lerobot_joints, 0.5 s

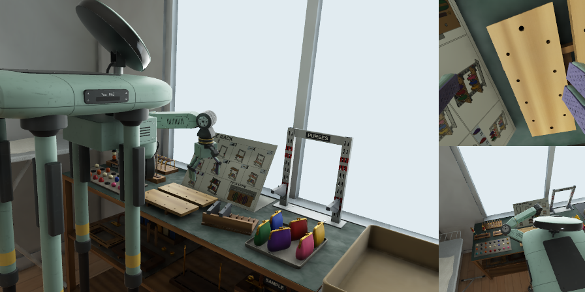R joints -63 100 71 133 75 98 38, 575 -22 904, 9 4 -99, -94 34 -8, 111. Torso joints 599. Base. Camera -483 -876 1354, 78 58 -23, 61 -79 6
{"j1.pos": -63.0, "j2.pos": 100.1, "j3.pos": 70.5, "j4.pos": 133.0, "j5.pos": 75.2, "j6.pos": 97.5, "j7.pos": 37.8, "grip.pos": 92, "t1.pos": 599.4, "forward.pos": 0.0, "left.pos": 0.0, "turn_left.pos": 0.0}

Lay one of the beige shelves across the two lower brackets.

{"j1.pos": -78.7, "j2.pos": 94.0, "j3.pos": 73.2, "j4.pos": 138.0, "j5.pos": 79.2, "j6.pos": 95.8, "j7.pos": 31.5, "grip.pos": 92, "t1.pos": 599.0, "forward.pos": 0.0, "left.pos": 0.0, "turn_left.pos": 0.0}
